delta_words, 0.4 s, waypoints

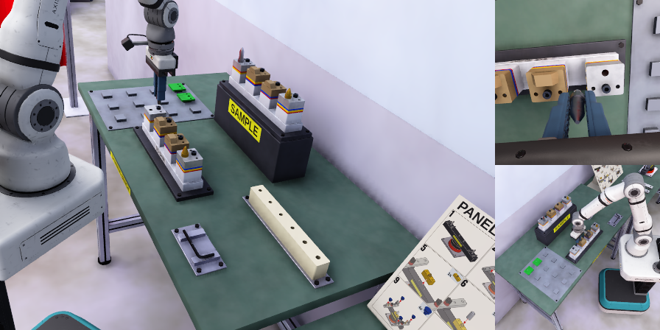R -178 534 1165, 0 100 -1, -47 1 88, 17. Base. Camera 691, 7 53 84, 99 -13 0

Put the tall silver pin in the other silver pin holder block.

R left 28 down 28 away 33 tipaway 0 close 17 B500500500
